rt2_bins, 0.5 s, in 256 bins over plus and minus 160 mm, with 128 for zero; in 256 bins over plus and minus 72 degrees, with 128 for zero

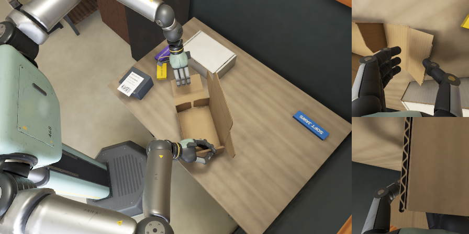R 594 -161 72, 82 -12 -56, 5 99 -13, 4, tips 0 -6 143, 23 18 147, 0 16 146, -23 -8 141. L 575 200 82, -2 -37 -93, 4 93 -37, 44, tips 0 35 146, 23 -27 147, 0 -27 147, -23 -27 147. Base. Camera 496 -374 967, 0 41 -91, 96 -25 -11

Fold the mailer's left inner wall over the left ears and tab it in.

0 128 127 128 128 128 128 255 128 128 128 128 128 128 128 128 128 128 128 128 127 97 146 149 127 128 200 128 124 126 128 128 128 128 128 128 128 128 128 128 128 128
